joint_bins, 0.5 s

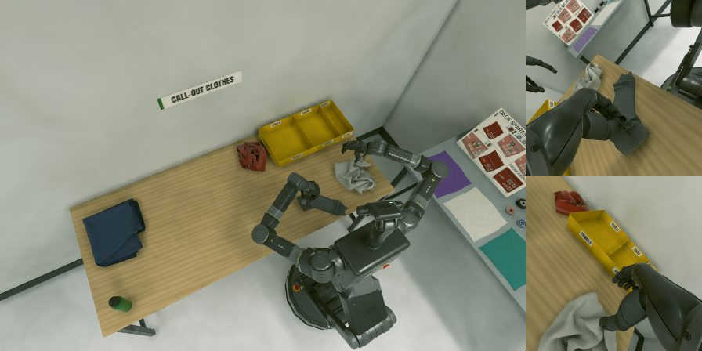R joints 96 70 -82 114 75 -67 33, 487 -288 192, 0 0 -100, 97 25 0, 70, tips 15 4 125, 21 89 126, 4 89 125, -13 90 122, -27 90 109. L joints 65 25 -54 104 91 -89 -38, 393 18 125, 1 4 -100, 31 95 4, 0, tips 16 -49 120, 22 -59 127, 4 -54 125, -13 -49 122, -28 -51 110. Torso joints 257. Base. Camera -95 632 1736, 40 -25 -88, -47 -88 4

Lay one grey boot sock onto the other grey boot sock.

128 128 128 128 128 128 128 186 128 128 128 128 128 128 128 128 128 128 128 128 128 128 128 143 89 101 116 115 112 121 0 128 128 128 128 128 128 128 128 128 128 128 128 128 128 128 128 128 128 128
